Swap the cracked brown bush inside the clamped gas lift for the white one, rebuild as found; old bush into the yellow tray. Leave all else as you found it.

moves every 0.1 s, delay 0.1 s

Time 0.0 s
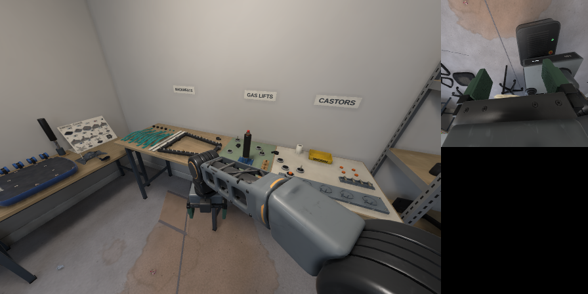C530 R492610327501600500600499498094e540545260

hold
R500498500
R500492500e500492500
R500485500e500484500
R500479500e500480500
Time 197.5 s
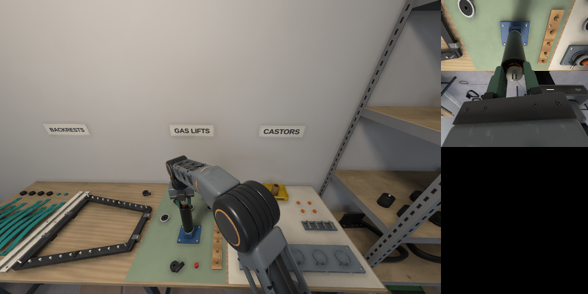C530 R463635357500600500596500526033e513562293

R500500500501445500500
R500500500500445499500
R500500500500446499500
R500500500500446500500
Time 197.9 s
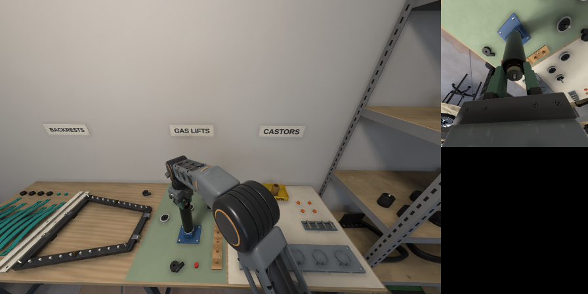C530 R463635357500600500545500590033e513562293

R500500500500445500500
R500500500501445500500
R500500500501445500500
R500499500500445500500
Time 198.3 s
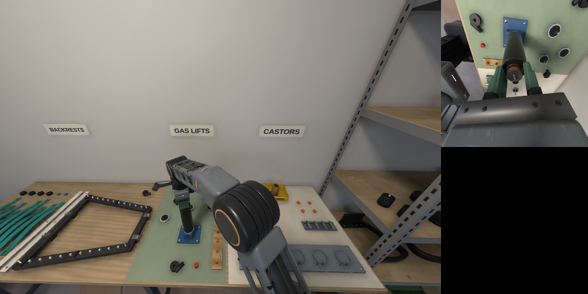C530 R463635357500600500463500593033e513562293

R500500500500445499500
R501500500501445499500
R500500500501446500500
R500500500500446500500
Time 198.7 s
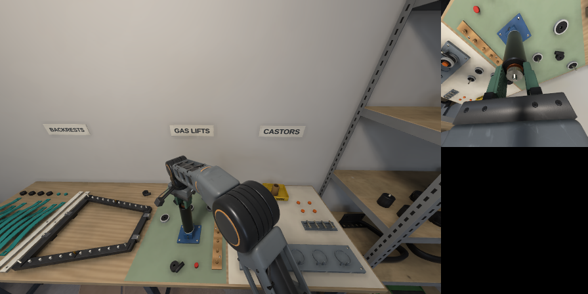C530 R463635357500600500406500535033e513562293

R500500500500449500467
R500500500500471500500
R501500500500498500500
R500500500500526500500
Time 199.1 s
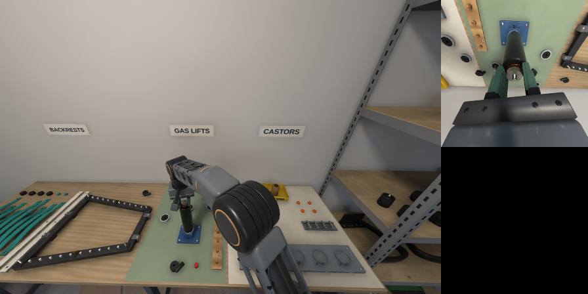C530 R463635357500600500402500480027e513562293

R500500500500546500500
R500500500500553500500
R500500500500554501500
R500500500500555501500
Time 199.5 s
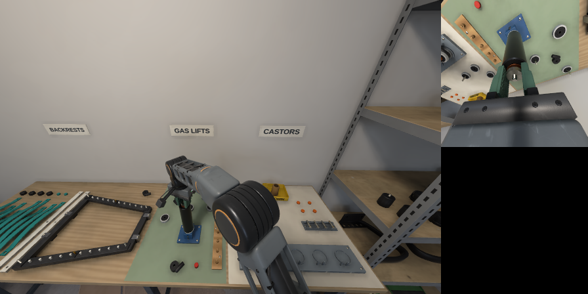C530 R463635357500600500411500545026e513562293

R500500500500555501500
R500500500500555501500
R500500500500555501500
R500500500500555501500
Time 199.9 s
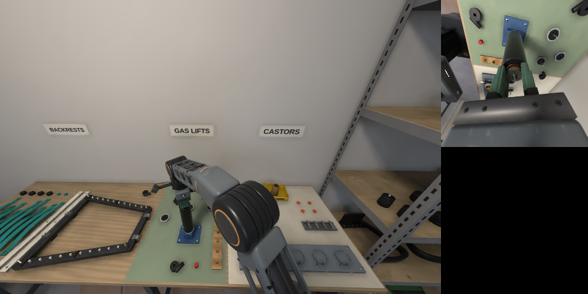C530 R463635357500600500474500597026e513562293

R501500500500555501500
R501500500500555501500
R501500500499555501500
R500500499499555501500
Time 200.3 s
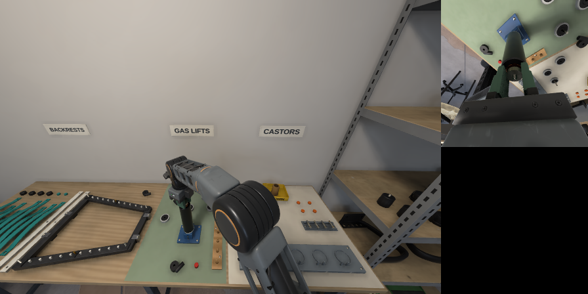C530 R463635358500600501555499584026e513562293

R500500499499555500500
R500500499499555501500
R500500499499555501500
R500500499499555501500
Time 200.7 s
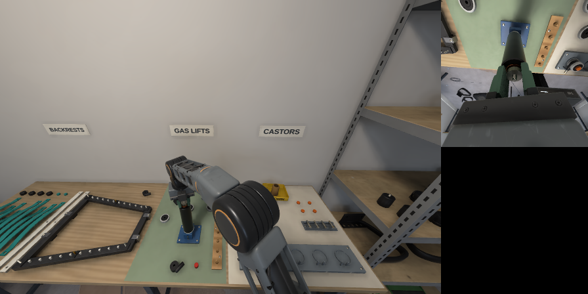C530 R463635357500600500599500515026e513562293

R500500499500555501500
R500500499500555501500
R500500499500555501500
R500500499500555501500
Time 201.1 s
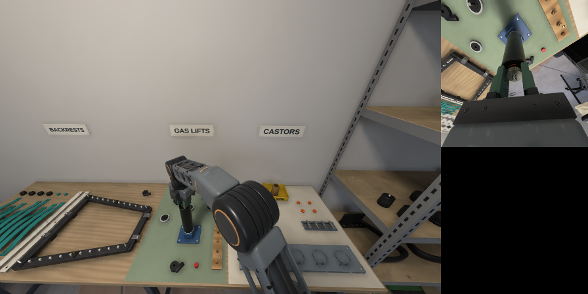C530 R463635357501600500578500437026e513562293

R500500499500555501500
R500500500500555501500
R500500500500555501500
R500500500500555501500
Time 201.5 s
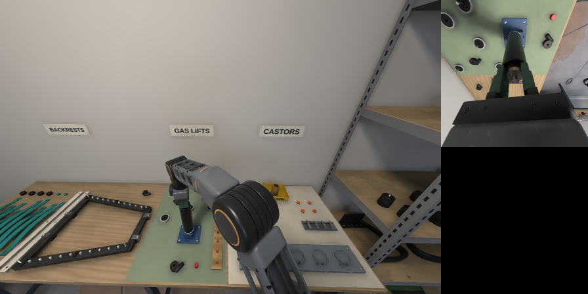C530 R463635358501600500505500400026e513562293

R500500500500551501500
R500500500500532501500
hold
R500500500500502500500
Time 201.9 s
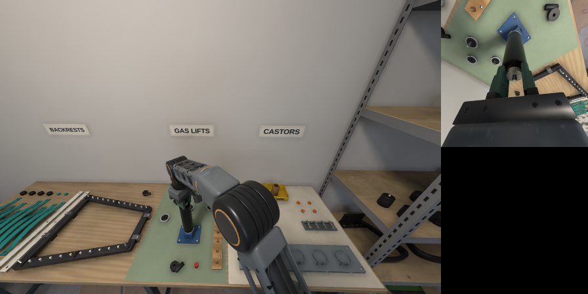C530 R463635358500600500448500414026e513562293

hold
hold
R500500500500497500510
R500500500500490500507
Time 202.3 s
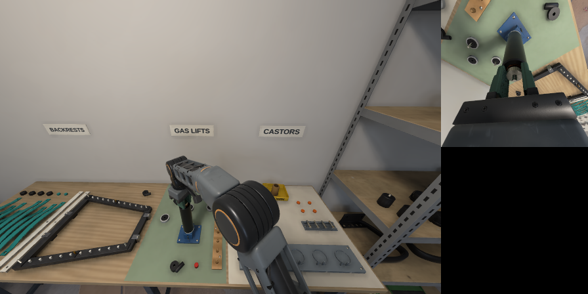C530 R463635357500600500448500415026e513562293

R500500500500472500500
R500500500500455500500
R500500500500447500500
R500500500500445500500
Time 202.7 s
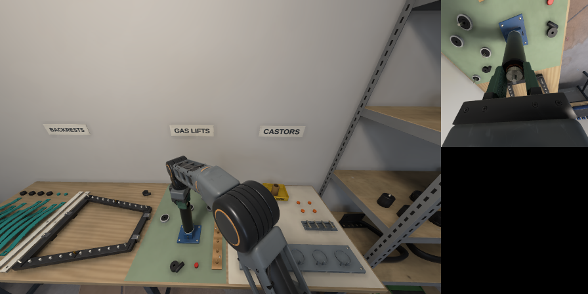C530 R463635357500600500495500400033e513562293

R500500500501445500500
R500500500501446500500
R500500500500445499500
R500500500500445499500
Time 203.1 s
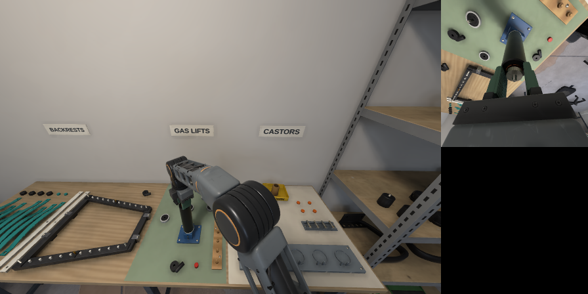C530 R463635357500600500571500430033e513562293

R500500500500445500500
R500499500500445500500
R500500500500445500500
R500500500500445500500
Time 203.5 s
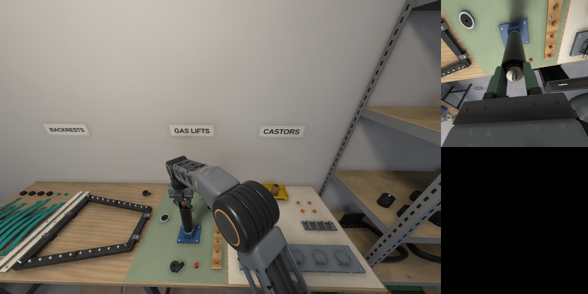C530 R463635358500600500600500506033e513562293

R501500500501446500500
R501500500501445500500
R500500500500445499500
R500500500500445499500
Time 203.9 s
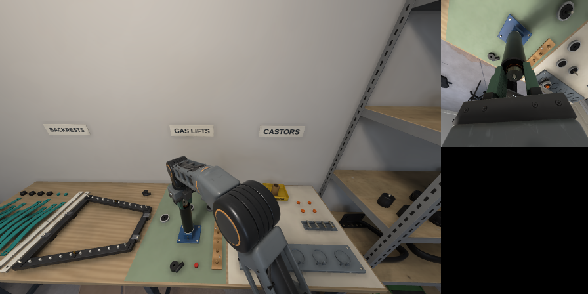C530 R463635357500600500562500578033e513562293

R500500500500445500500
R500499500501445500500
R500500500501445500500
R500500499500445499500
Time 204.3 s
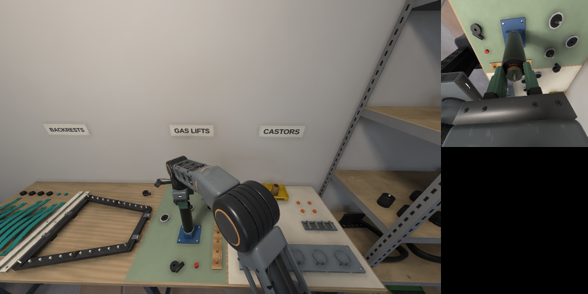C530 R463635358500600500483500599033e513562293

R500500500500445499500
R500500500500446500500
R500500500500446500500
R500500500501445500500
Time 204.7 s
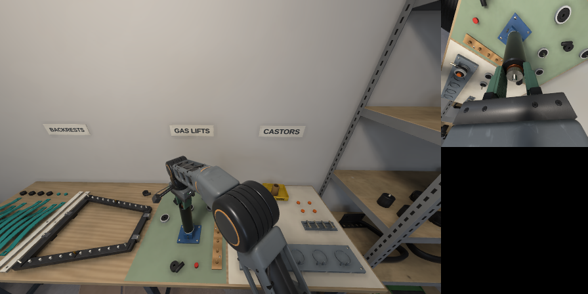C530 R463635357500600500416500554033e513562293

R500500500501445500500
R500499500500449500467
R501499500500471500500
R501500500500498500500
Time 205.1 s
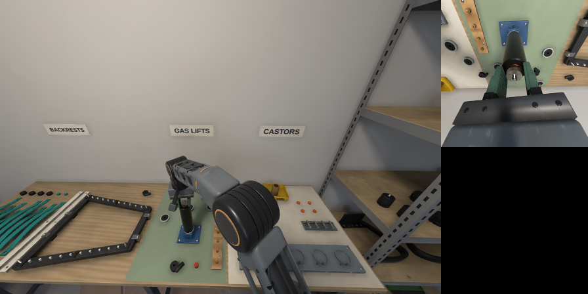C530 R463635357500600500402500481033e513562293

R500500500500523500500
R500500500500541500500
R500500500500549500500
R500500500499550500500
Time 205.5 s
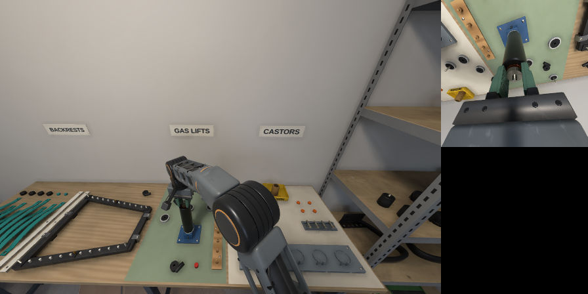C530 R463635357500600500402500522026e513562293

R500500500499549501500
R500500500500549501500
R500500500500550500500
R501500500500550500500
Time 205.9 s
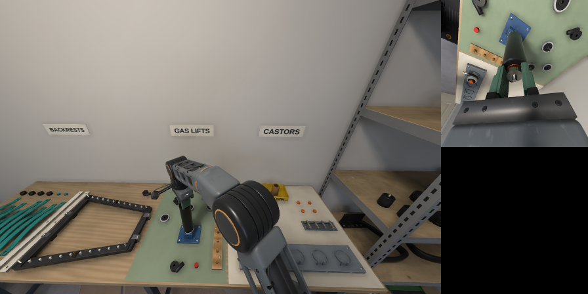C530 R463635357500600500444500583026e513562293

R501500500500549501500
R501500500500549501500
R501500500500550500500
R501500500500550500500
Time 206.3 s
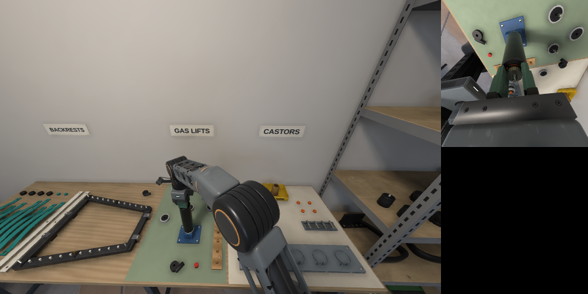C530 R463635358500600500516500599026e513562293

R501500499500549500500
R501500499499549500500
R501500499499550501500
R500500499500550501500
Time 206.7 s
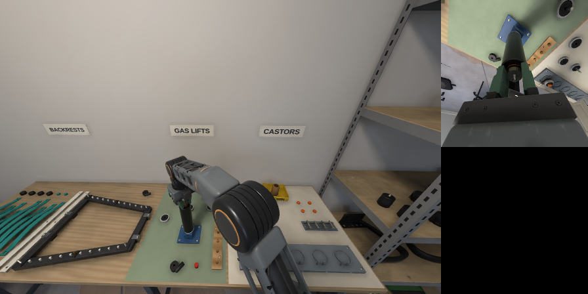C530 R463635358500600500580499561026e513562293

R500500499499550501500
R500500499499546501500
R500500499499528500500
R500500499500510500500
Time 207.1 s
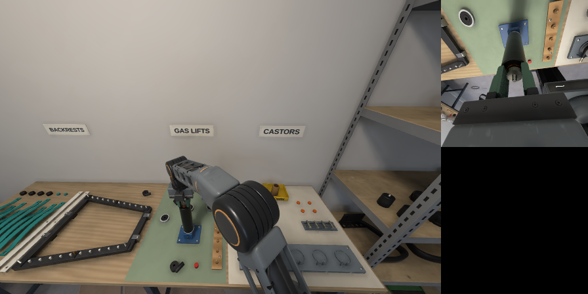C530 R463635358500600500600500495026e513562293

hold
hold
R500500499499507501500
R500500499499515501500
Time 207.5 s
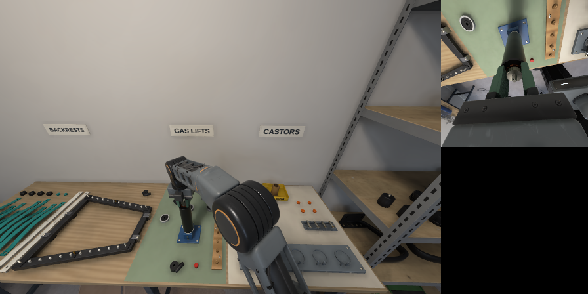C530 R463635358500600501600500490026e513562293

R500500500500518500500
R500500500500518500500
R500500500500518500500
R500500500500518500500
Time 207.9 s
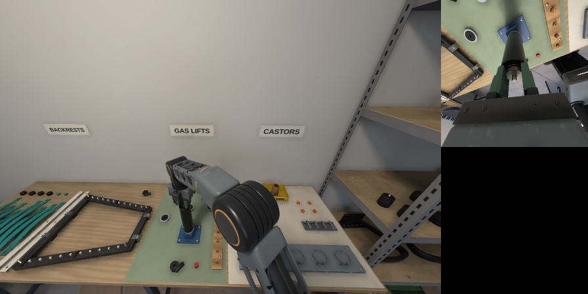C530 R463635357500600500593500465026e513562293

R500500500500514500500
R500500500500500500500
hold
hold
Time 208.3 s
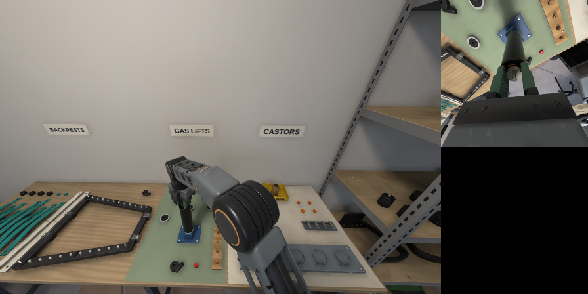C530 R463635357500600500589500454026e513562293

hold
hold
R500500500500499500512
hold
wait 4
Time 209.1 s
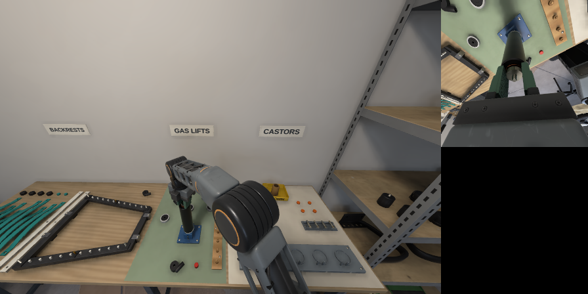C530 R463635357500600500589500455032e513562293

hold
R500495500
R500486500500500500492
R501479498
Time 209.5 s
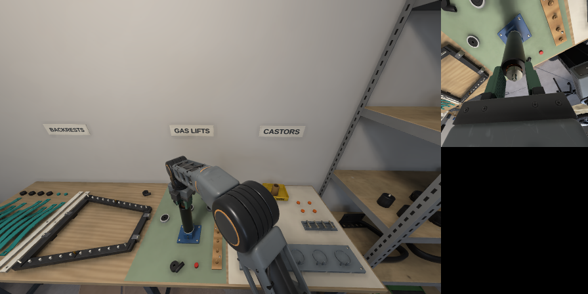C530 R463634357500600500589500455038e513562293

R503477496
R505485490500499500500
R508499481
R511513472500499500500
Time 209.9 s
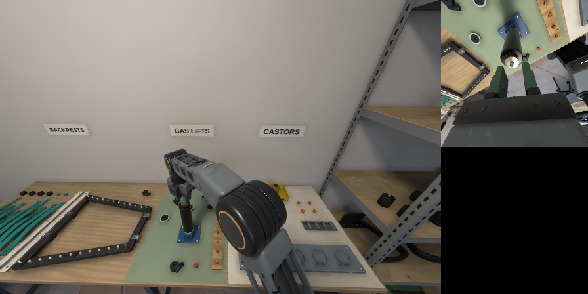C530 R464626355500600500590500456030e516559290

R514522467
R514530466500499500500
R513535468
R512538472499499500500
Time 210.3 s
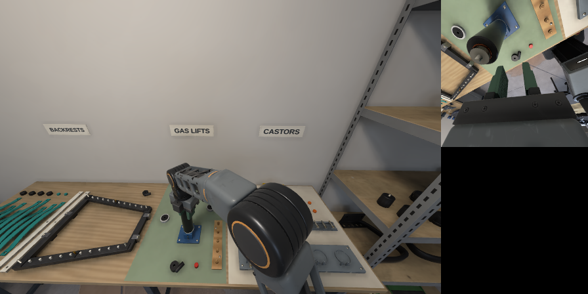C530 R469635342500600501590500457030e520553282

R510541476
R509543479500499500500
R508545481500499500500
R507545484500499500500
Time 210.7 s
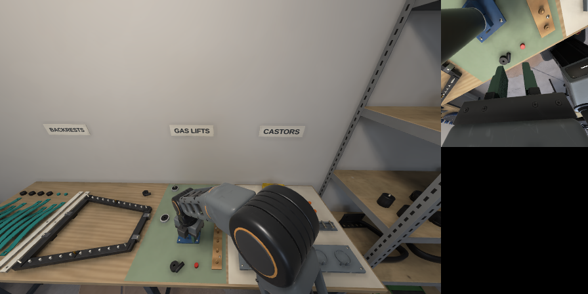C530 R474653330500600500591500459030e520553280

R506547487500499500500
R504546491500499500500
R502543494500499500500
R501535496
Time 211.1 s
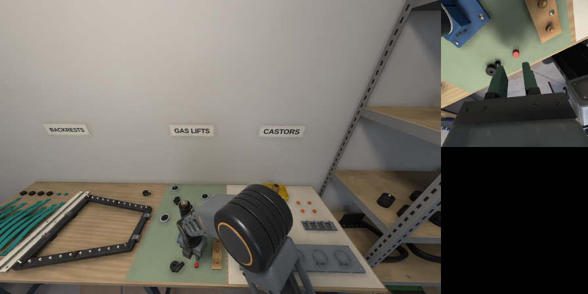C530 R477674325500600500592500460030e514558286

R501524499
R501513500
R500507500
hold
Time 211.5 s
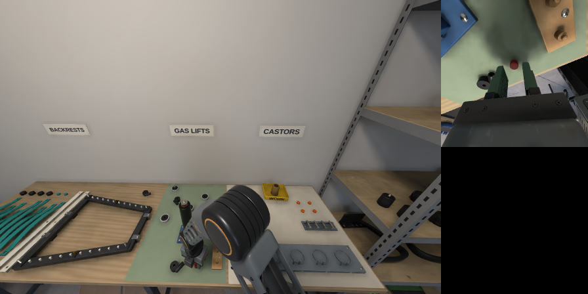C530 R477685323500600500592500460030e508563291

hold
hold
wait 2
R500507500
R500514500
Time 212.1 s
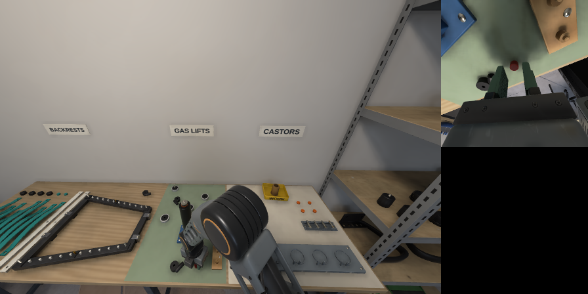C530 R477686323500600500592500460030e508564291

R499515500
R499512500
R500508500
R500504500
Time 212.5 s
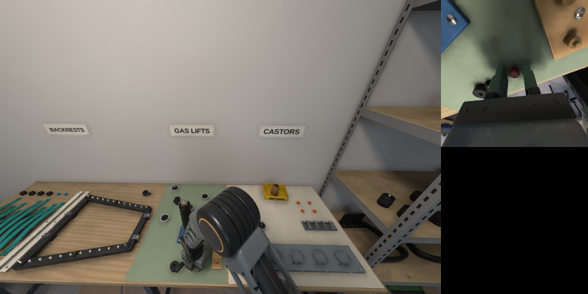C530 R477692323500600500592500460030e505568294

hold
hold
R500500500500499500470
hold
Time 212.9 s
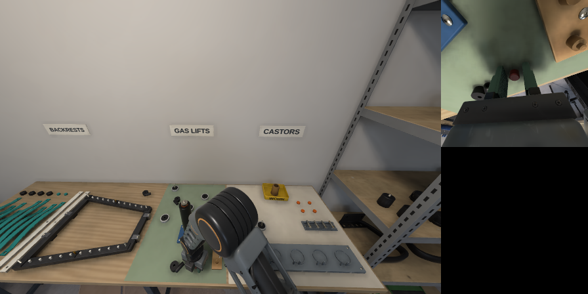C530 R477693323500600500592500460030e505568294

hold
hold
hold
hold
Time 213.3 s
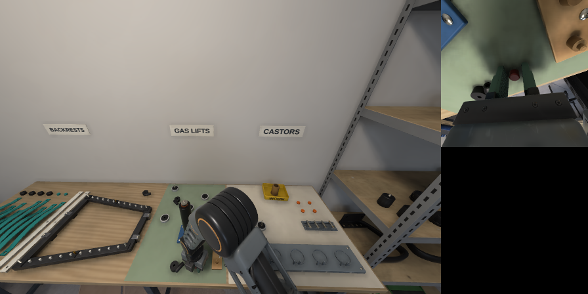C530 R477693323500600500592500461023e505568294

hold
hold
R501498500
R501491500
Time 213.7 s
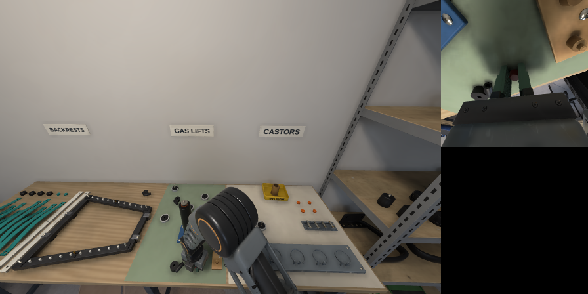C530 R477693323500600500592500461016e505568294

R500480500
R500466501
R499456503
R498450506
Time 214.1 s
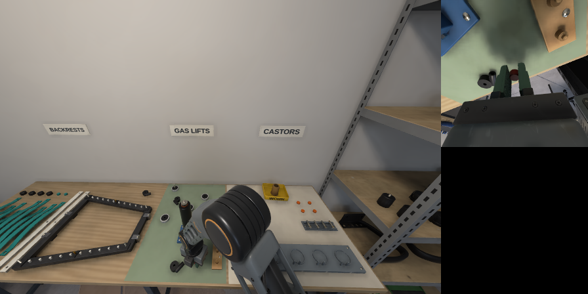C530 R477681324500600500592500461016e509563290

R496449510
R495449514
R493450517
R491452520
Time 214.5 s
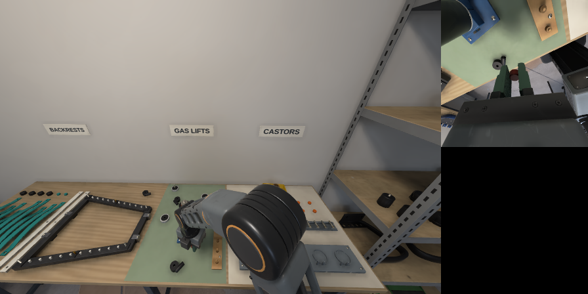C530 R475659329500600500592500461016e518554282

R491454523
R490456527
R488458529
R486462533
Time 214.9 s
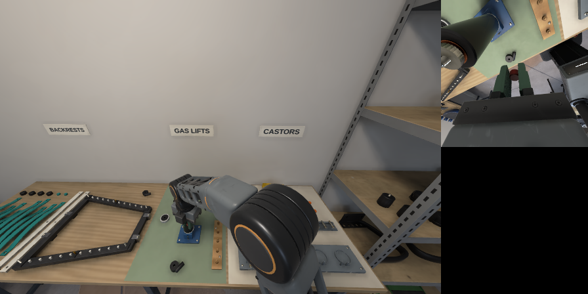C530 R470638340500600500592500461016e521553281

R485466536
R486476533
R489486527
R493500518
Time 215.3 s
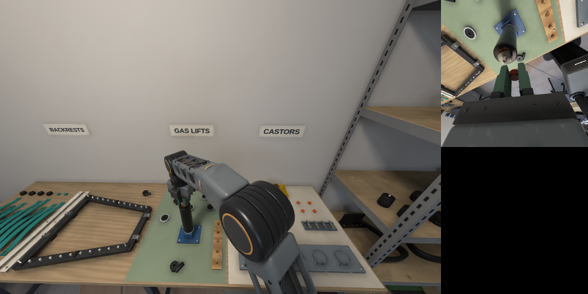C530 R464625354500600500592500461016e517558288

R496510510
R498511504
R499506501
hold
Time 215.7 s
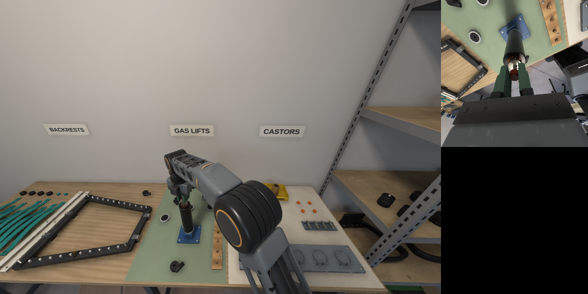C530 R463628358500600500592500461016e514561292

R500501499
hold
hold
hold
R501502500
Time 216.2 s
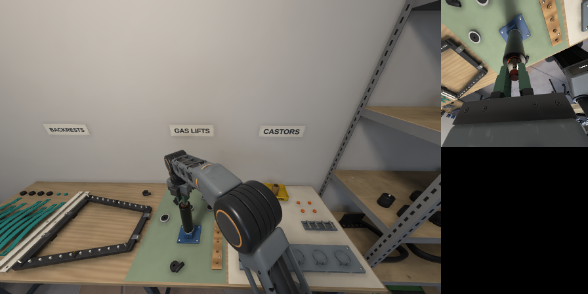C530 R463629358500600500592500461016e514561292

R501504500
hold
R500502500
R500503500
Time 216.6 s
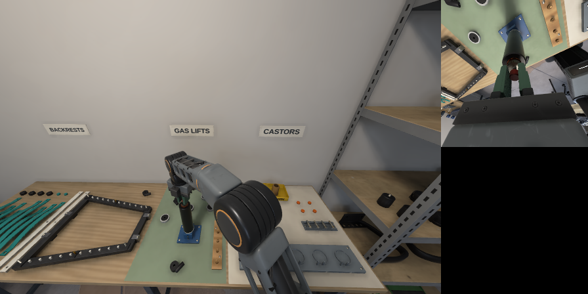C530 R463630358500600500592500461016e514561292

hold
R500501500
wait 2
R500504500
R500506500
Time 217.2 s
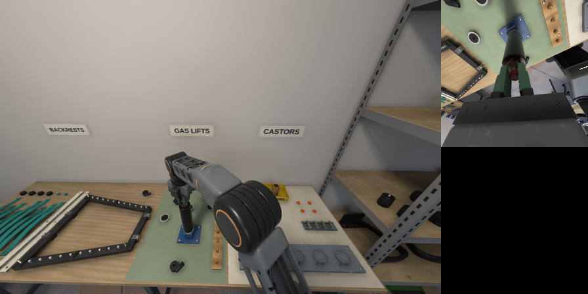C530 R463630358500600500592500461016e514562293

R500507500
R500506500
R500509500
R500511500499500500500
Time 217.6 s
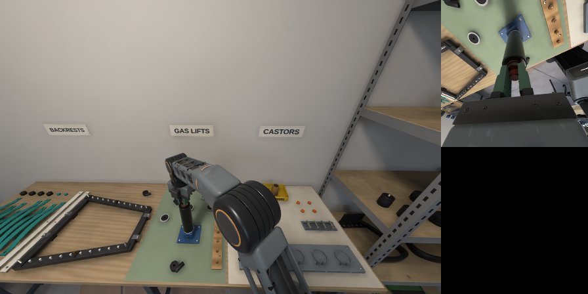C530 R462632358500600501592500461016e513562293

R500512500
R500512499
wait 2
R500507499
R500503499
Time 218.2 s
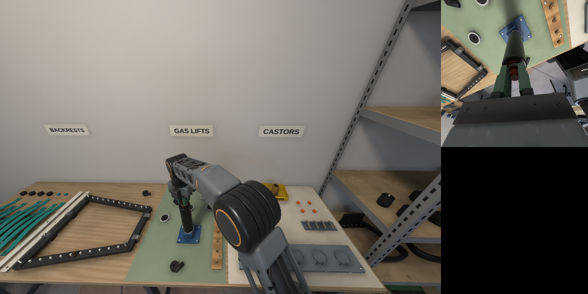C530 R462632358499600501592501461016e513562293

R500500499
R500499499
hold
hold
R500498499500501500514
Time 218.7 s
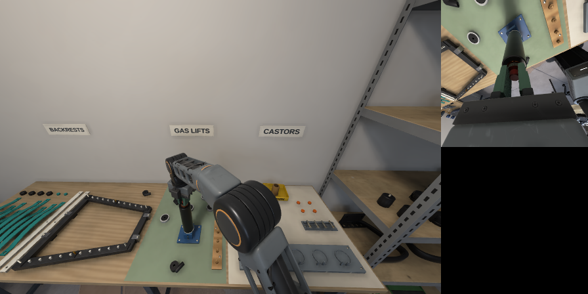C530 R463632358500600500592500461016e514562293

hold
hold
hold
hold
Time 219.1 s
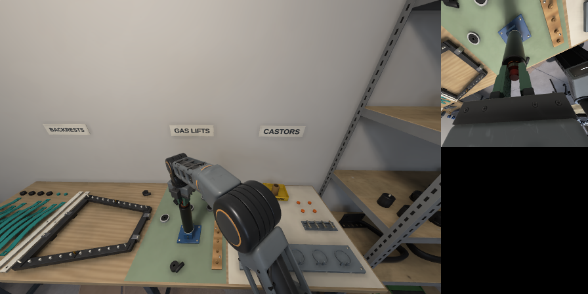C530 R463632358500600500592500460022e514562293

hold
R500497501500500500530
R500489500
R501479499
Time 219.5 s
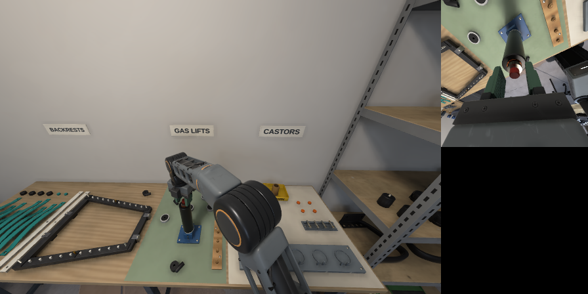C530 R463630358500600500592500460044e514562293

R502469498
R507466492
R514467483
R518473477
